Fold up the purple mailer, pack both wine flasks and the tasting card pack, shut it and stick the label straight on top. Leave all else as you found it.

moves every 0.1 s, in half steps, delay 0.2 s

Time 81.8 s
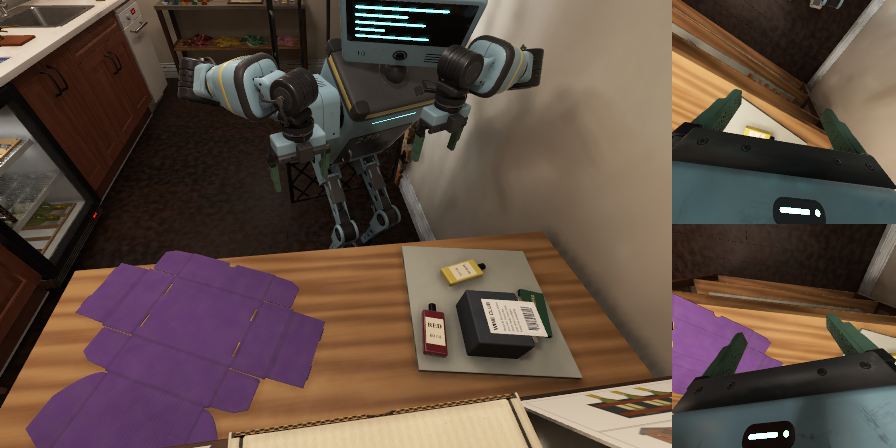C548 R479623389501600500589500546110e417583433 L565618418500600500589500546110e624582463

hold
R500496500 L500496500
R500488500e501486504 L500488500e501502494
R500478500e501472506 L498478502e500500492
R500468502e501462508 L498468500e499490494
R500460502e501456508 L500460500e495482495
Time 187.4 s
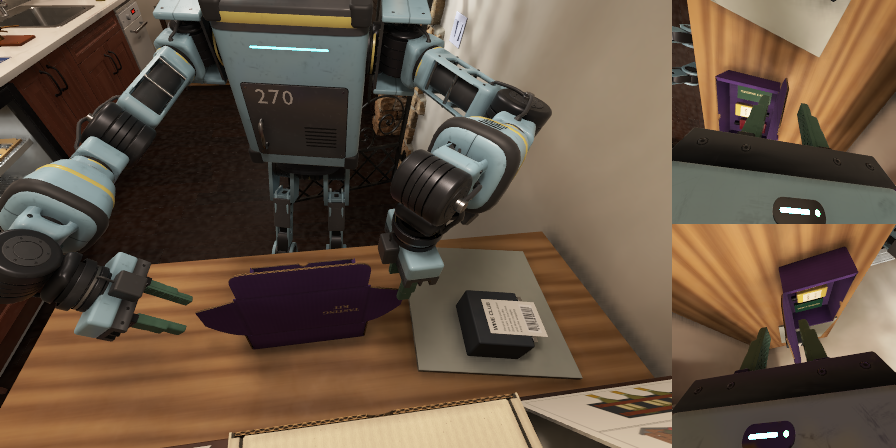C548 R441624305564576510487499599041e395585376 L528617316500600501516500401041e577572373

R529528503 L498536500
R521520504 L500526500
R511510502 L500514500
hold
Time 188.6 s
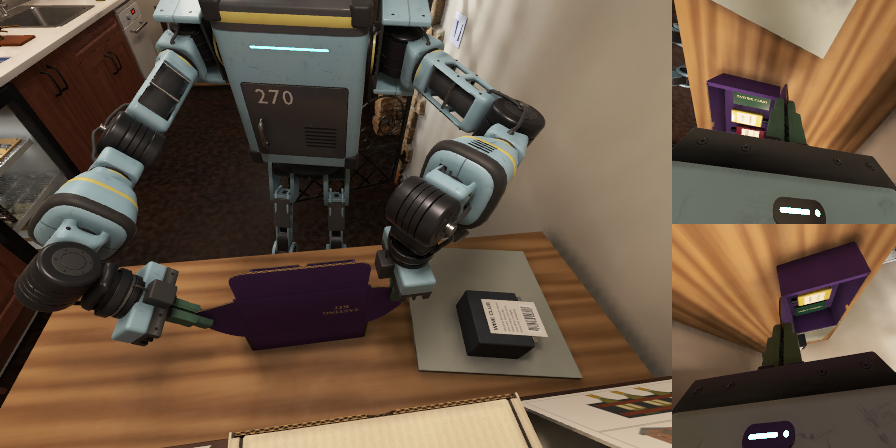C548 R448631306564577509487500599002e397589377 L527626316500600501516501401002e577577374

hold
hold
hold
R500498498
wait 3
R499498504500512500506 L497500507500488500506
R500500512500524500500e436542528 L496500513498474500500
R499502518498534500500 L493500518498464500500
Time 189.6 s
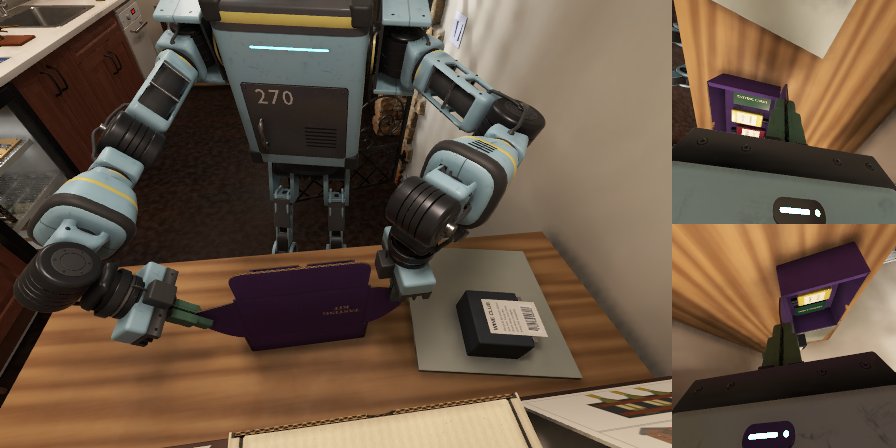C548 R448630305564577509487500599002e398589377 L527626316500600500516500401002e577577374

R500502524498542500500 L492500520498458500500
R505502526498546500500 L490500520496454501500e512498508
R507504527498548500500 L488500521496452501500
R509504529496548499500 L486500521494450503500
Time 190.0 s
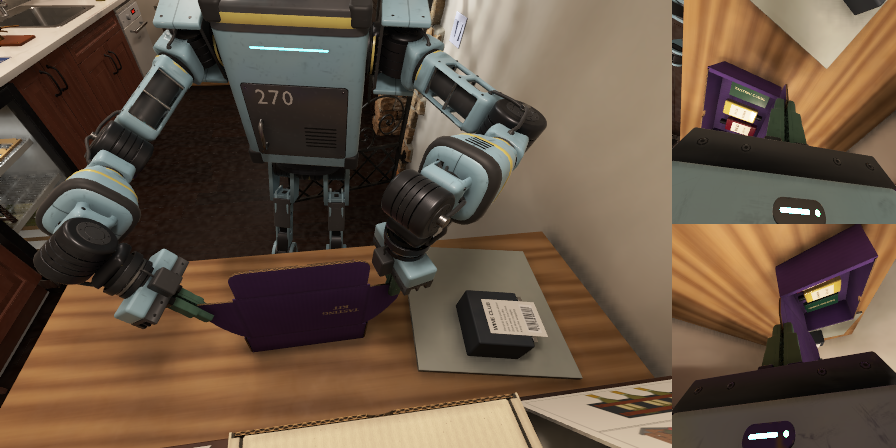C548 R448630309564576491512501599003e382600385 L526626319501600499540499408003e579578375

R511506528496548499500 L484502521494448503500
R515508526498550498500 L483500519496448503500
R519508523500550498500 L483500515496448503500
R520510521500548498500 L482500512496448503500
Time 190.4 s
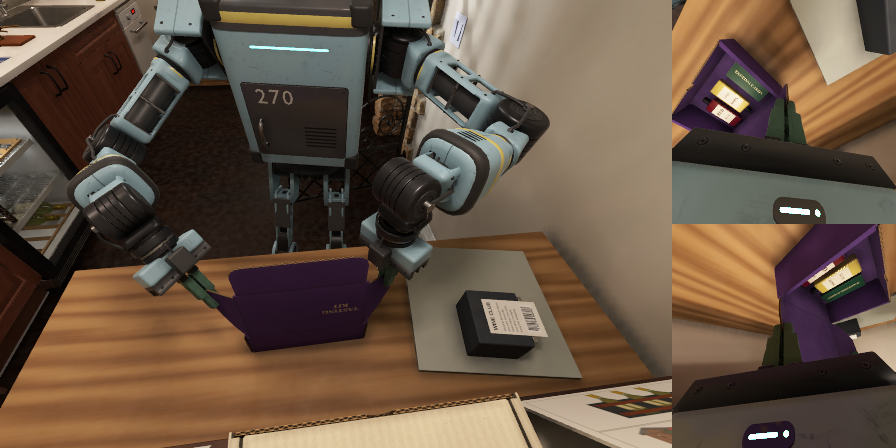C548 R449630315557574465548504588003e372607395 L523626324501600495571496430003e581578377

R522510518500548498500 L480500512496448503500
R523510516500550498500 L479500510498448502500e493500495
R525512516500550498500 L479500508499450504500
R525512512500548498500 L479500506497450505500
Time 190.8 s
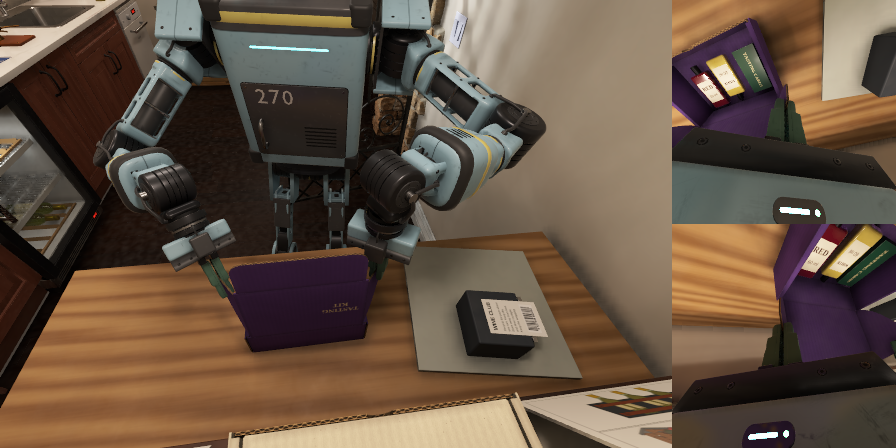C548 R453630319542572444578503563003e373613399 L519627327501600493593496463003e580580376

R527512511500548498500 L476500504497448505500
R526514509495548497500 L476502504493450505500
R525518512491546496500 L479506508489452504500
R514528518479530496500 L483514519476468502500
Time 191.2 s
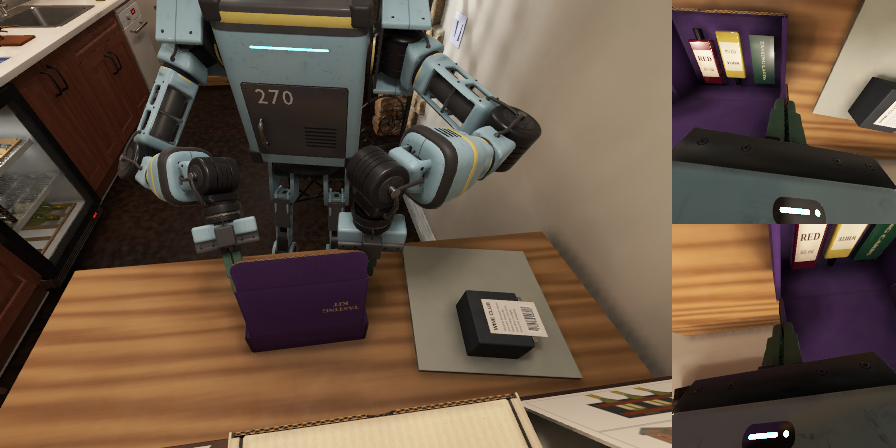C548 R457630322520569431596501528003e384620398 L515627329501600491600499501003e578581375

R502538524465508496500 L491522530463490497500
R494538523465496498500 L496522531462504493500
R493532518474492501500 L497518525470508493500e516508511
R498522509486496503500 L498510513483504497500
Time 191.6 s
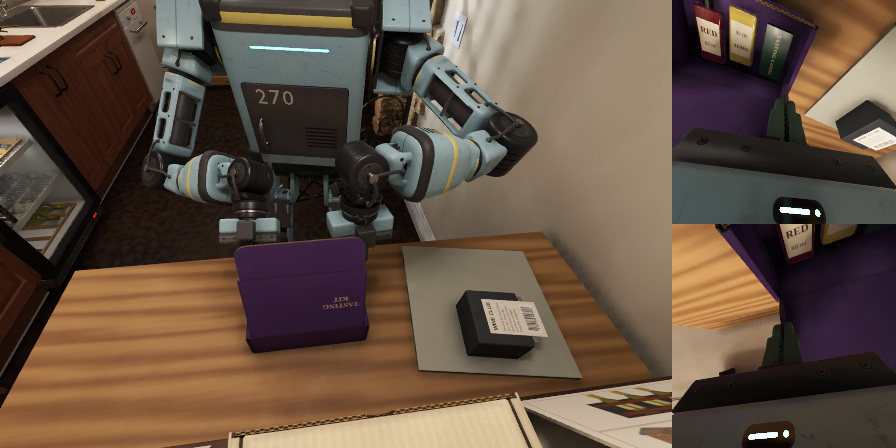C548 R460634326507554416600496506003e389629405 L511631333504596472597502523003e580585377

R500514502497498505500
L500498500
R500510498503500504500
R500510498501500504490 L498498500500502500520
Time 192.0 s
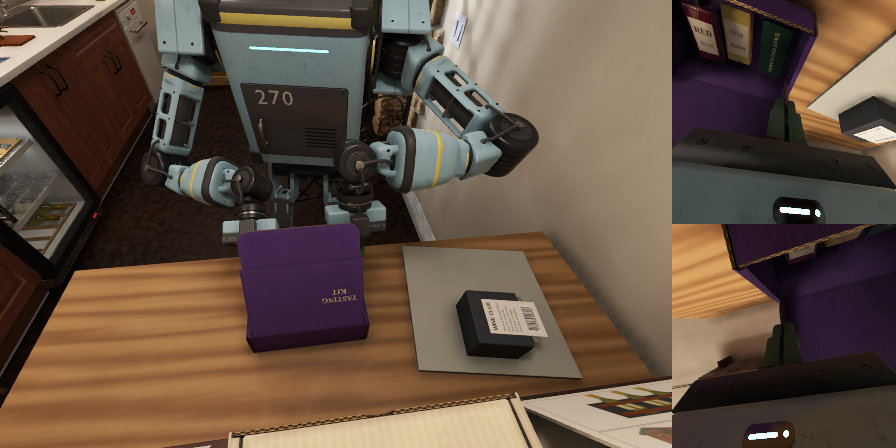C548 R459637329511541410599496510003e385632412 L511634336507591458598502520003e582587379

L504496499500504498500
L511494496501508496500
L511482502502508498500
L506468511
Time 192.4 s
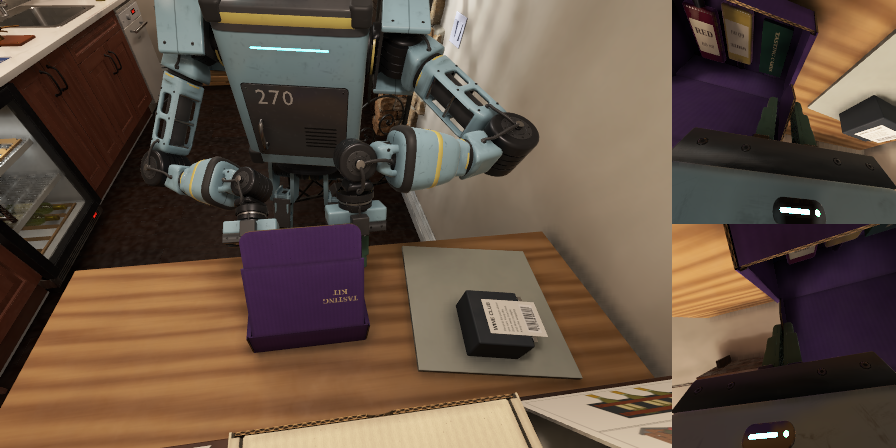C548 R459637329511541409599497511002e384632412 L511633336506590458598502519023e582586379

L520460519501512494500
L545460522502526487500
R497512496500500502500 L567468522503536483500
R495516495494498503500 L579478518504544479540
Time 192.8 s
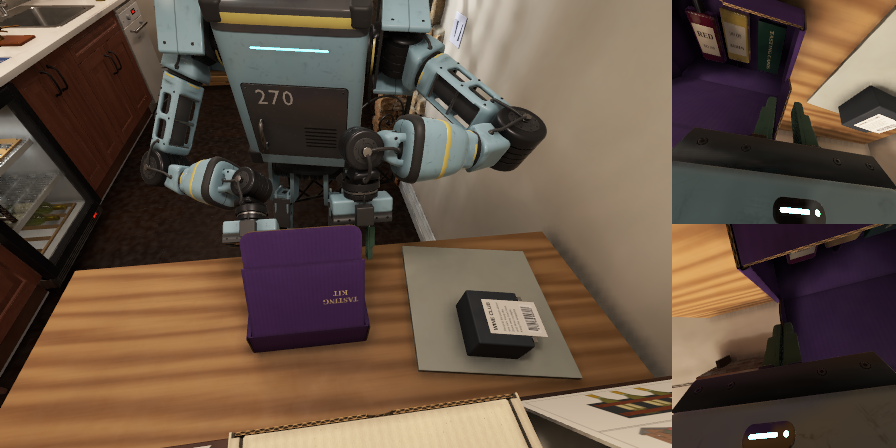C548 R459637329511541409599497511002e384632412 L514627338506591458599499511023e585583380

R493520493488498502500 L551484501513554483540
R493524493484498501500 L509484482525564491540e514470510
R491526494482498501500 L486480470531570494540
R491528498482500501500 L480478469531572494540
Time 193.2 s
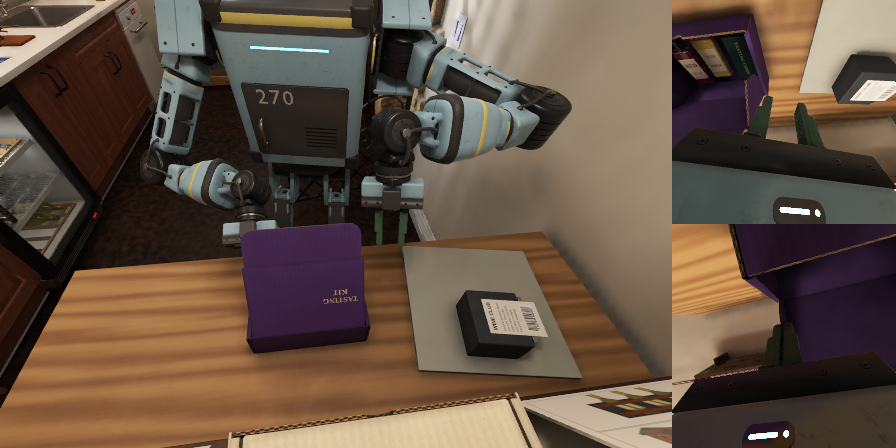C548 R459638329513535407599498513002e383633414 L528621342504592461596486478039e597577389

R496524501486502499500e501510518 L480480471531572494536
R498520500490502500500 L485480472532572496500
R498514500496502501500 L482478471532570496500
R498510498 L476478472531570494500
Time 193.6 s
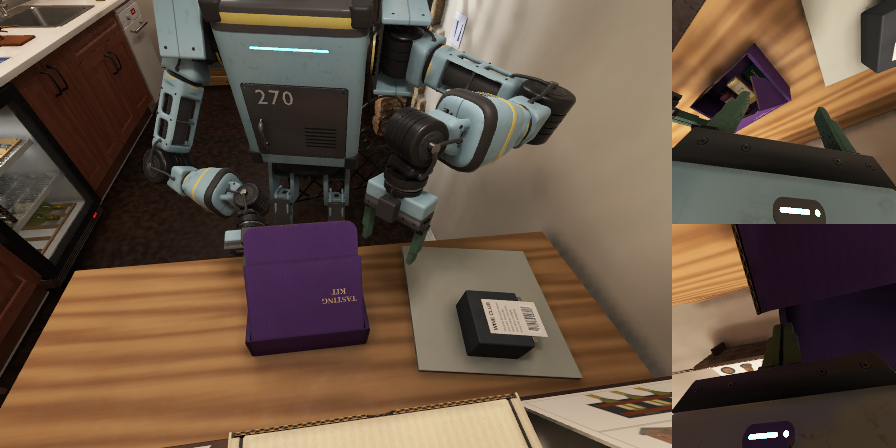C548 R458642329514519403599498514002e381636420 L524616335493599485570494429097e593572384

L456482474528560495500
L431488478522546496500
L414496484512528498500
L404504487
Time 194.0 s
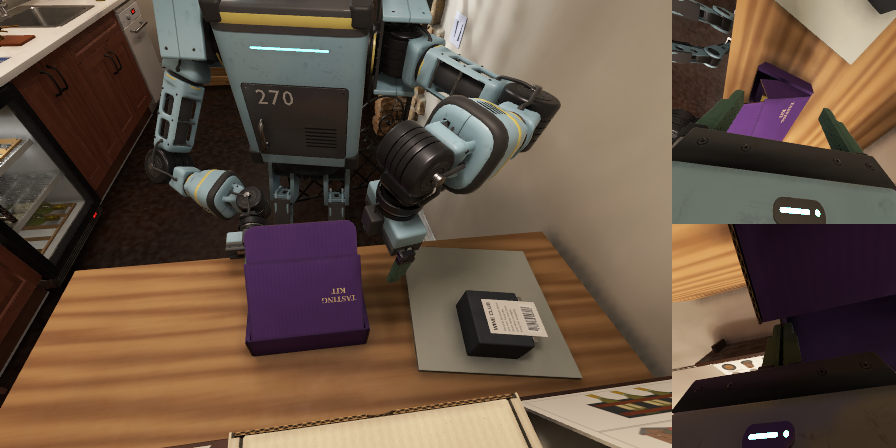C548 R458643330514516402599498514002e381636421 L518612329495599512527513405104e577569373

L401508492500502500500e416494475
L401508492500500502500
L428518507504498501500
L467536529508498500500
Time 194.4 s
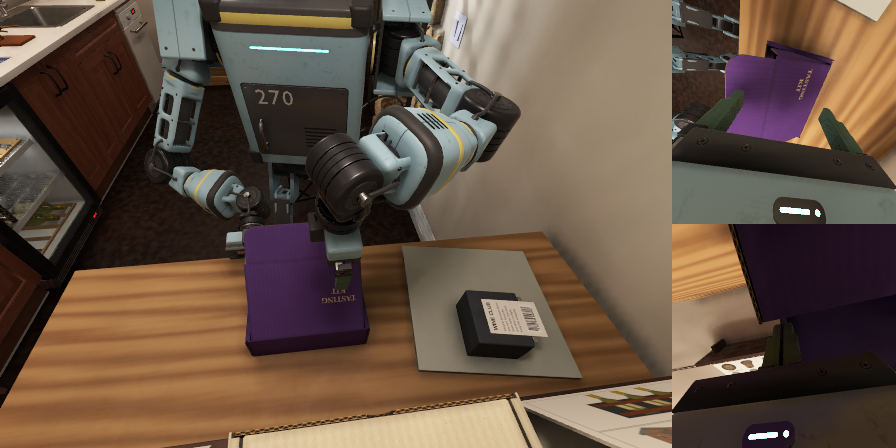C548 R458643330514516402599498514002e381636421 L498612327497598519514519403104e557569365

L493546536509500502500
L498552531509500502500
L500560520509500502500
L501564506508500500500
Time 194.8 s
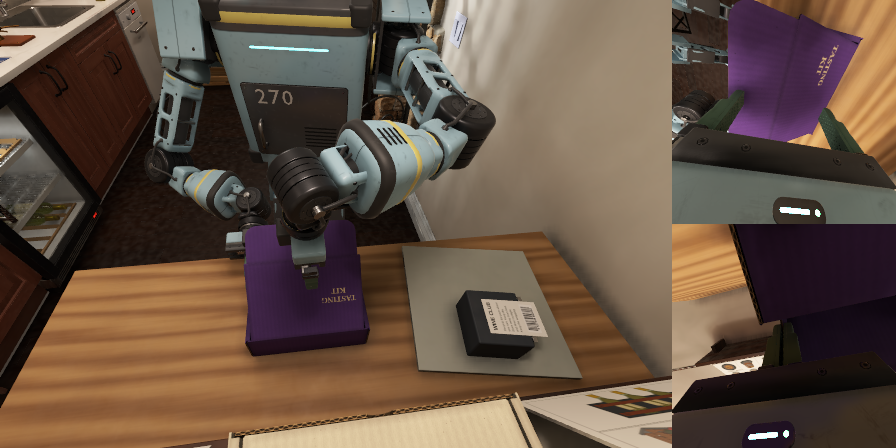C548 R458643330514516402599498514002e381636421 L488618331496597524515524404104e550573364

L502566489508500500500
L504564479506500501500
L506548477498500500500
L505530483489500498491e502502500
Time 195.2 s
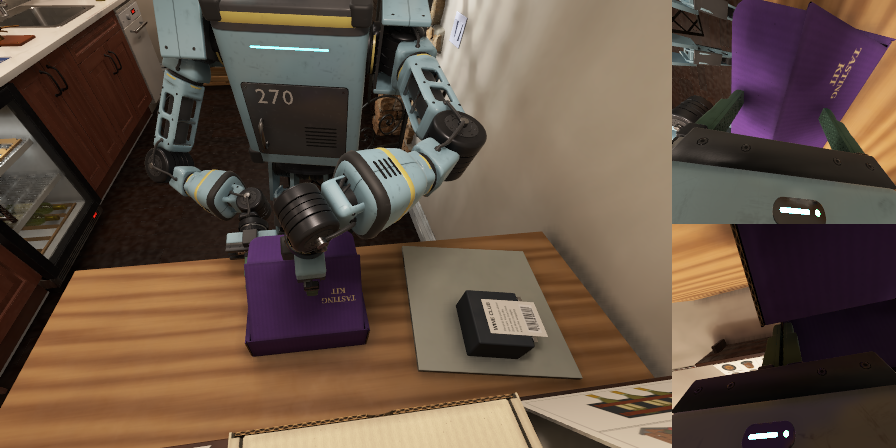C548 R458644330514516402599499514002e382636421 L487631333495595532514532406105e549580365

L504524489487500498500
L503518493489500498487
L503516495493500497500
R500500498500500500520
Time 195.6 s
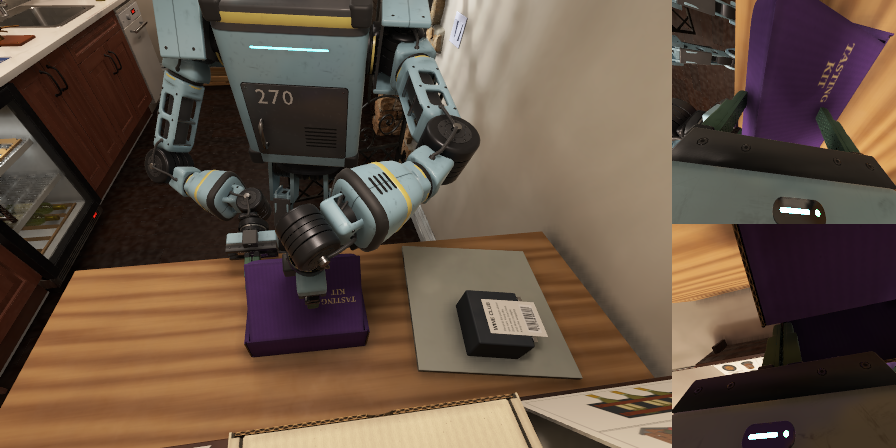C548 R458644329514517402599499514002e382636421 L488636329495596527514528405096e548581365

R498500500500500502500 L502510502500500500500
R497500505502498502500
R497498517502498502500
R494494536
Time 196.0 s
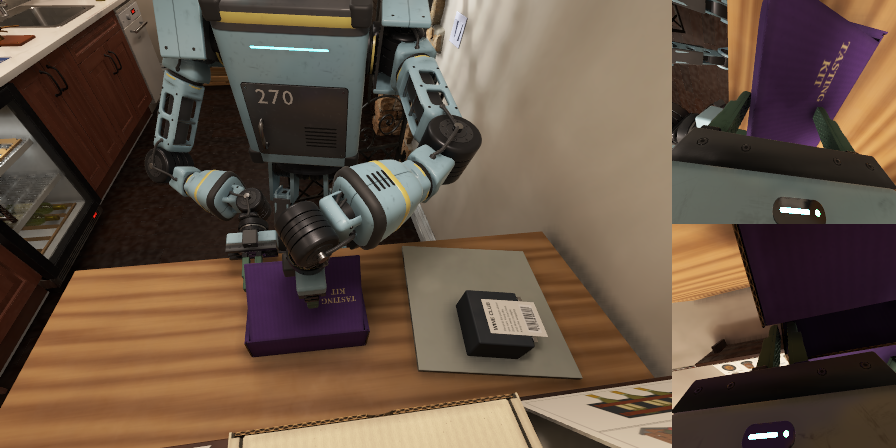C548 R458644330514517402599499514019e381636421 L488637329496597524514524404087e549581365

R494492546
R494492546500500500478
R489502529517500503500e482492501 L502508500
R485512505540502507500e486480470
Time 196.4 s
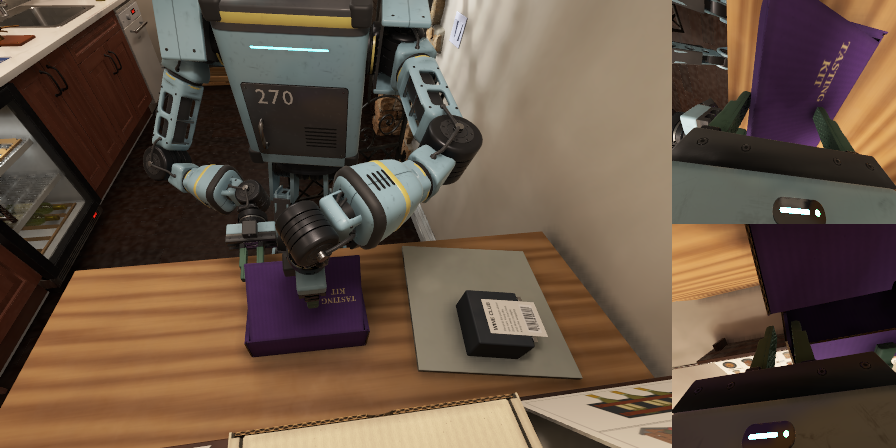C548 R457643337515518403599500515022e378637425 L488637329496597523514524404087e549581365

R482518493552502508500e493474454
R482520493556500508500e499474451
R487518496540500505500e502482465
R496518501518500501500
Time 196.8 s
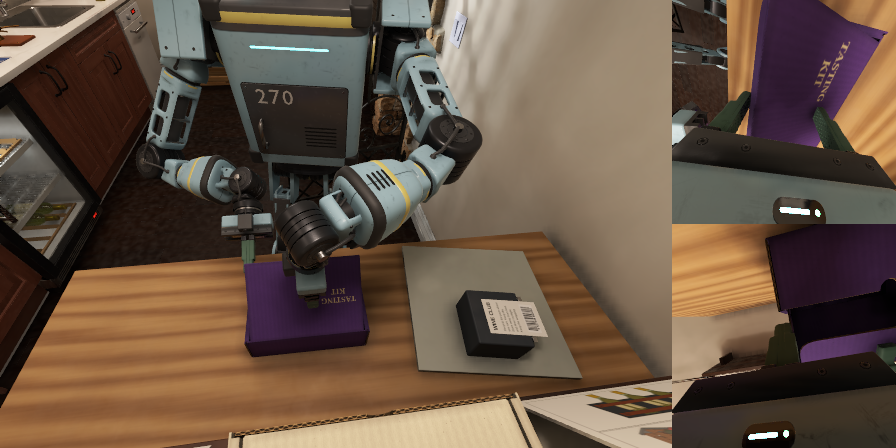C548 R454645340513541410599500515000e376633421 L488637329496597523514523404087e549581365

R500520500
R500518498500500500500
R500516498
hold
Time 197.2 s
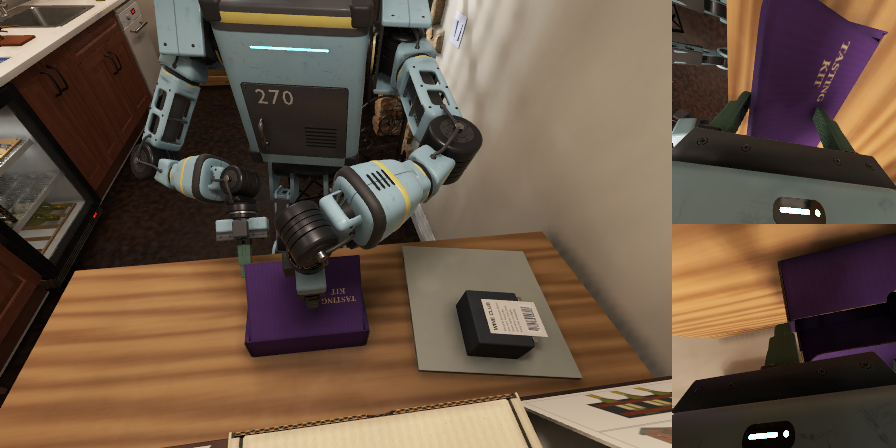C548 R452649340513557419599500515000e376631417 L488637329496597523514523404087e549581365

hold
R502514500 L504512489498502500500
R502516498 L507516480490504500500
L506518487483502497500
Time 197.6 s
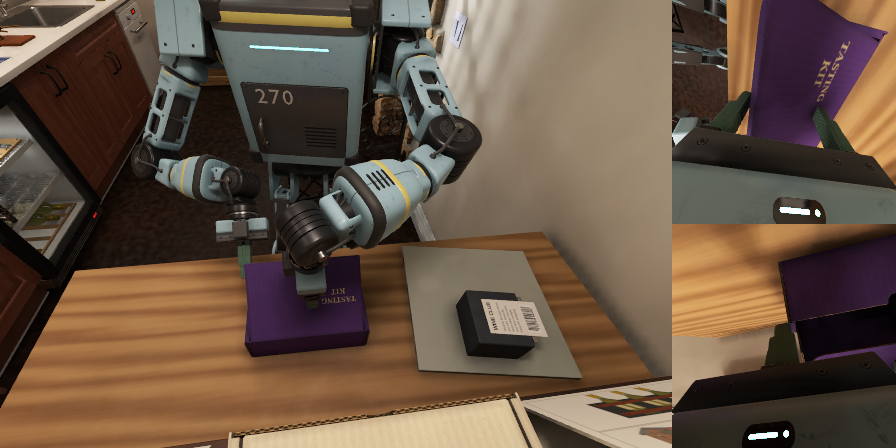C548 R452649340513556418599500515000e376632418 L488637329496597523514523404087e549581365

L503518495479500496496
L502520500477500496500
L500520502477500498497
L501522504477500498500
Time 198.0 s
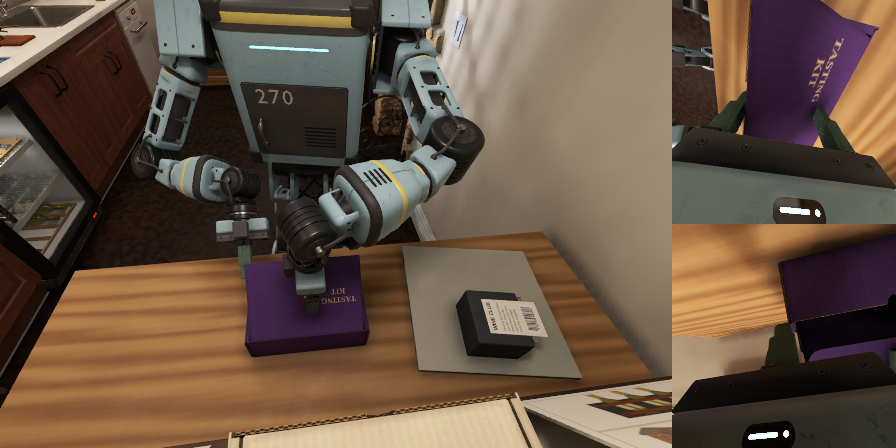C548 R452649340513556418599500515000e376632418 L488641327498599512513512402085e551582366

L501524504477500498497
L503522504479500498500
L501522506483502497500
L501522506485500497500e509502502
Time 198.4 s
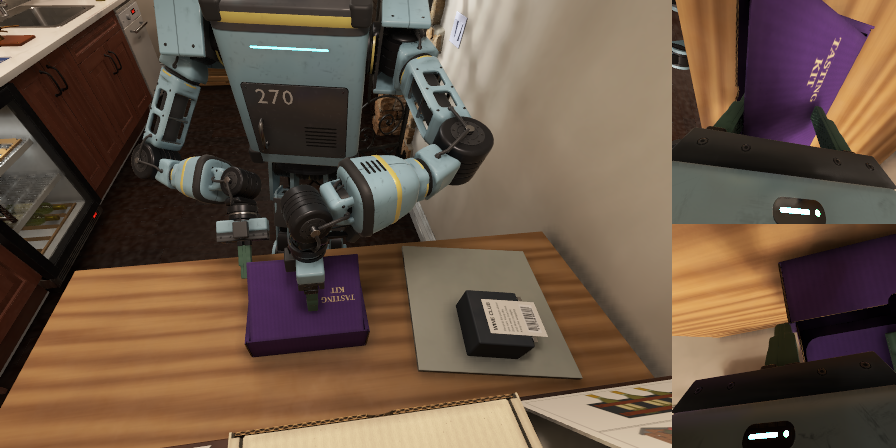C548 R452649340513556418599500515000e376632418 L488644328500600494513494401080e556583367

L501522506489500498506
L502516510508500500500
L501512514529500503514
L499508518537502503500
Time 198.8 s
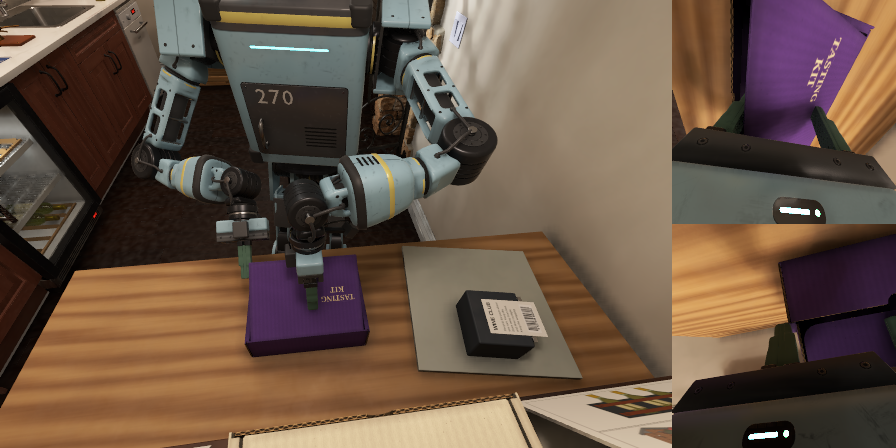C548 R452649340513556418599500515000e376632418 L488647329502598480513480403080e558584367

R500512498504500501530 L500510520540502505522
R495500495509502502500 L501510508533500504500
R488484490515504503500 L500512502527500503500
R482464481525504503500 L501516504519500503500
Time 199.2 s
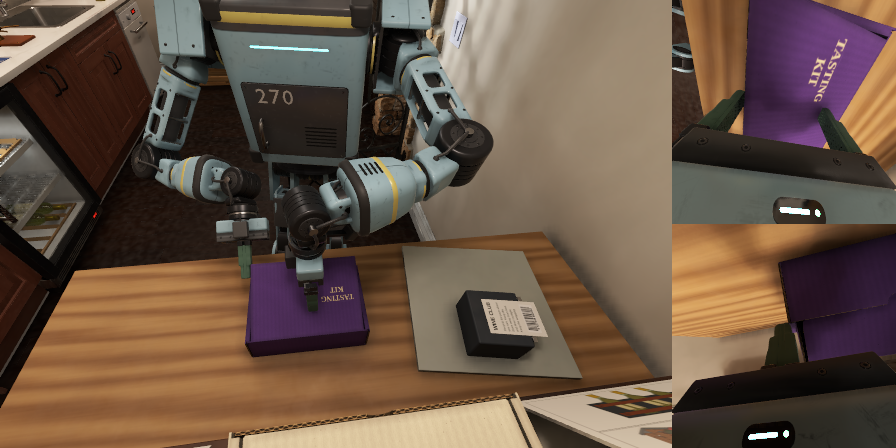C548 R452649340512556418599500515001e376632418 L488647333500600500512500401105e556585367

R474448472537504503500 L501516504511500502500
R468450469547502503500 L501522504
R468456469550500505500e515442426 L501526504
R473464477543500504500
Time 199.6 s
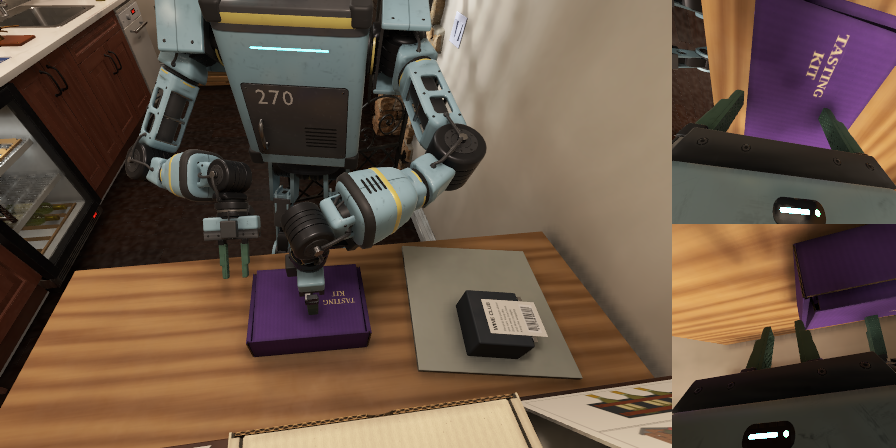C548 R447642336508571430599500512030e377627409 L488649333498599512513513402105e553587367

R483474485533500502500
R490488492516500501500 L503514504
R497496496504500501500
hold
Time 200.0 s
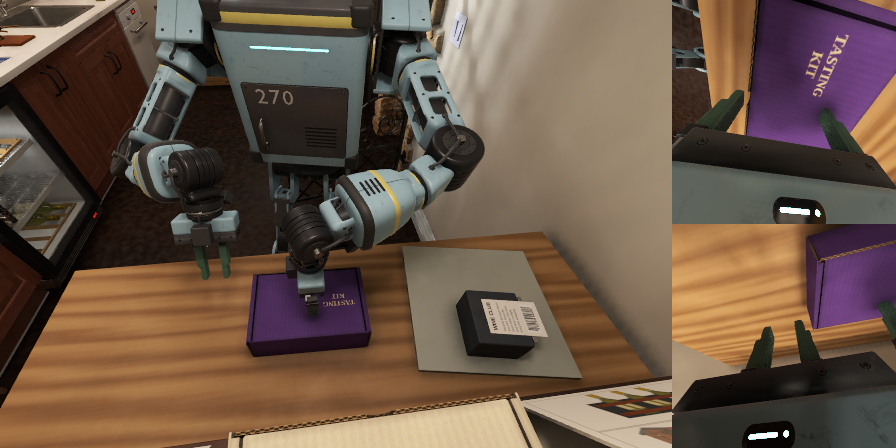C548 R442634331506590456599500513030e380616397 L488651333498599512513512401104e553587367

hold
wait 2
R500502498 L501508504
L507498503
L531464500498500500500
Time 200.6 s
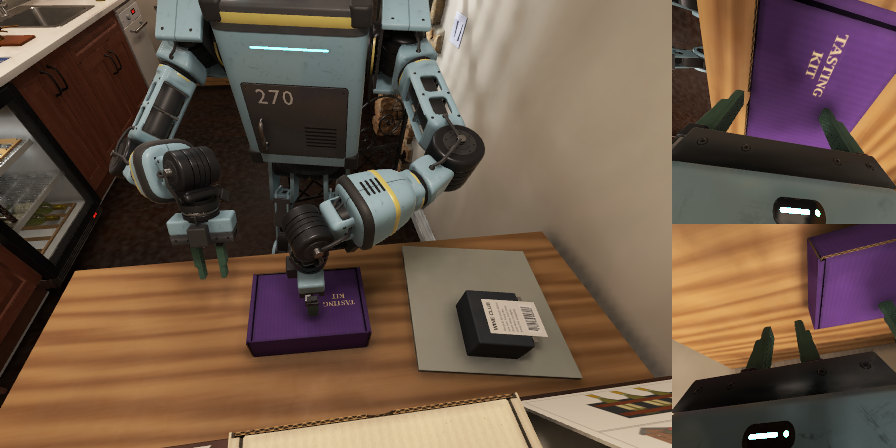C548 R441634331505591458599500513030e380616396 L488651333498599511513511401104e553588367

L560426497487502498460e569454507
L580410493480502500460e585442517
L588420494480502500460e589452528
L592426491477502498460e588458536
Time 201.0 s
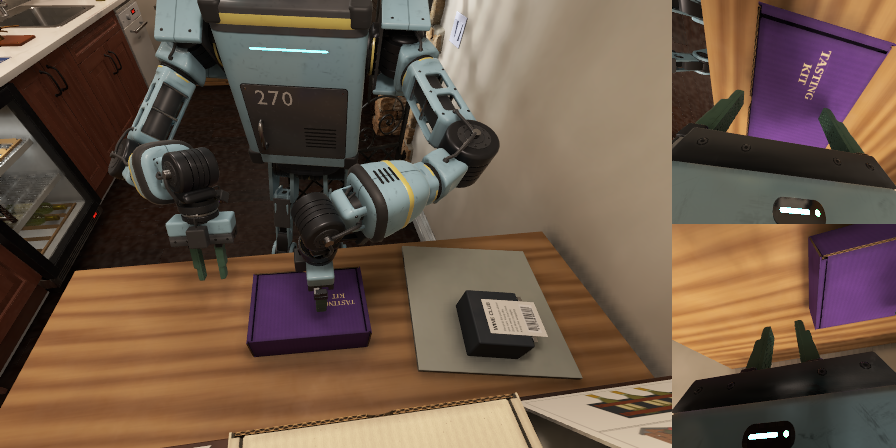C548 R441634330506590458599500513030e380616396 L494642332499600507512507401101e561583368

L592432489475502499462e587462541
L600438489471502499500
L608452490467504498500
L612466487459504498500
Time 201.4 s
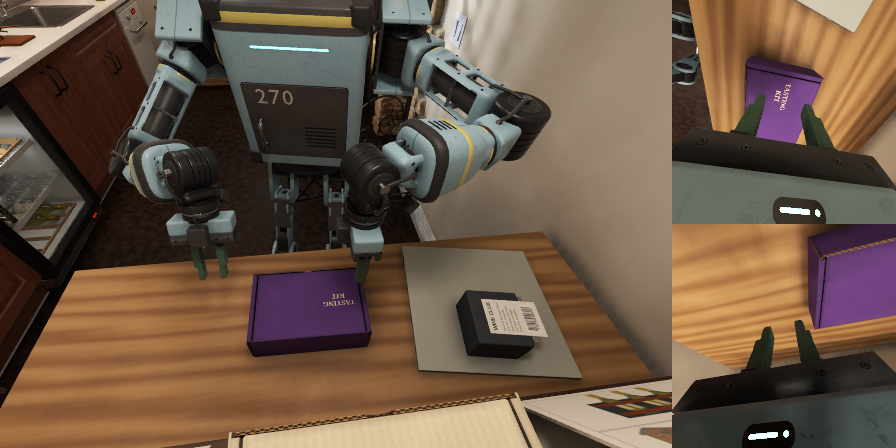C548 R441634330506590458599500513030e380615396 L514625331499599488510488401043e581573376

L615484486455504498500
L617494486453504499500
L620498488451504497500
L616498488451504497500
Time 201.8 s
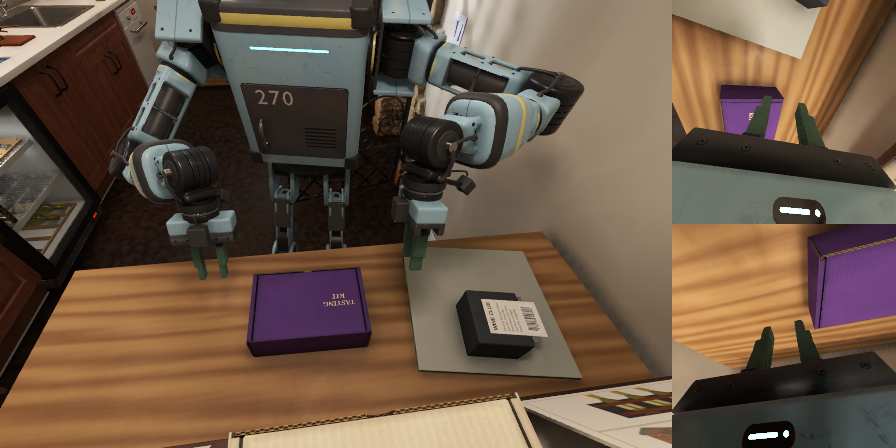C548 R441634330506590458599500513030e380616396 L538617328499591459507459409034e602570394

L616498488451504497500
L618496488451504497500
L614496491453504499500
L596504492461504499500
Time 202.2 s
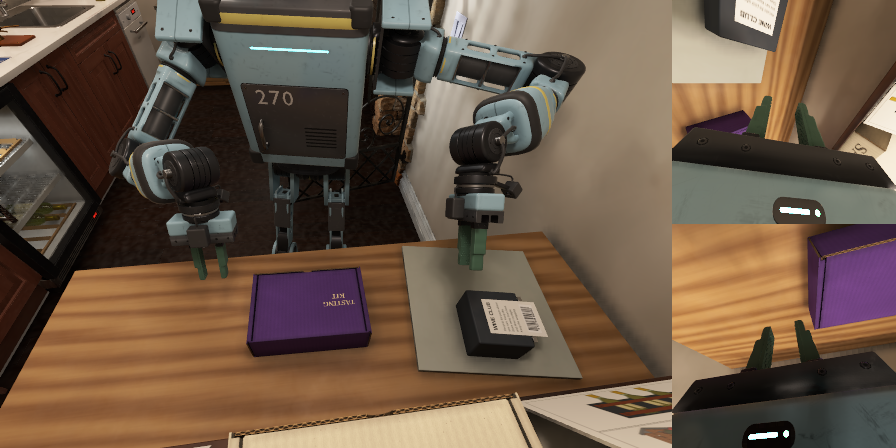C548 R441634330506590458599500513030e380616396 L565617325500570428504428430034e617571421

L574514494471504499500
L566518494475504499500
L560522495480502500500
L552532496486502499500
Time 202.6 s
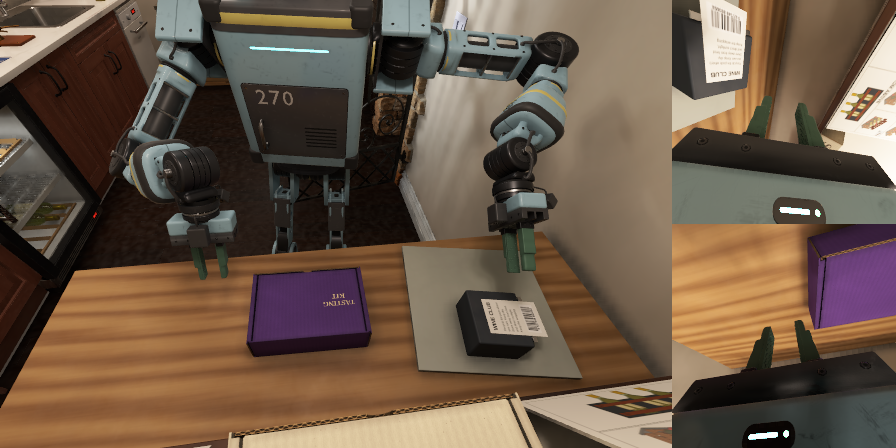C548 R441634330506590458599500513030e380616396 L587617324498546411501411454034e620567438

L548536495487500498500
L546536493488500500500
L546540493490502500500
L548548495490502500500
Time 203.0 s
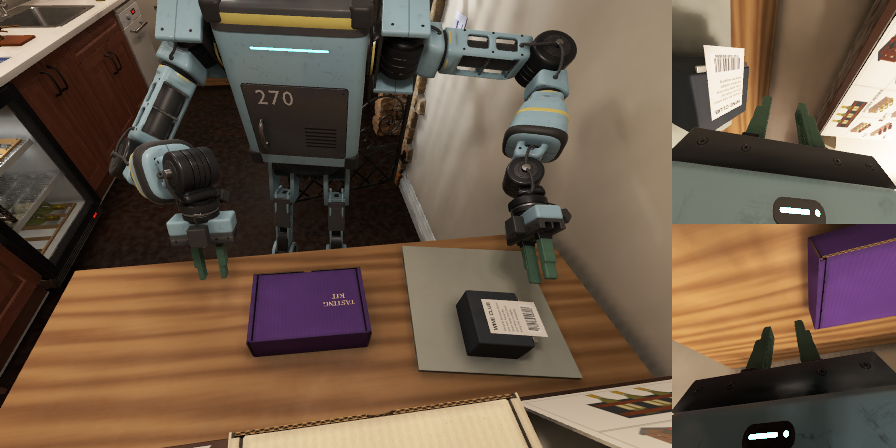C548 R441634330505590458599500513030e380616396 L599624323497535406500406465034e620568439

L548552497490500502500
L544550496492502501500
L540544497494502499500
L526530499e495508474
